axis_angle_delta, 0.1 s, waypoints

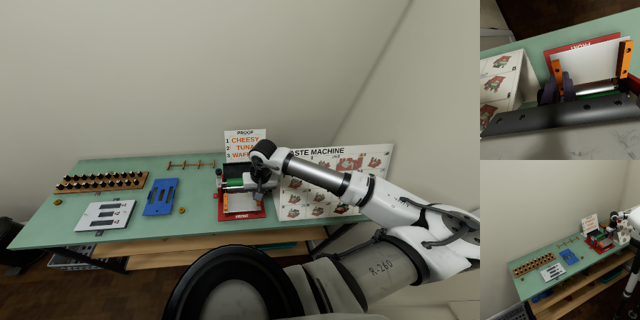R 559 -97 114, -2 0 -100, 0 100 0, 12. Base. Camera 249 -6 654, 68 -5 -73, -8 -100 0

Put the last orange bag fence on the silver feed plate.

position: 0.0 0.0 -0.9; gripper: 0.7
base: 0.0 0.0 0.0
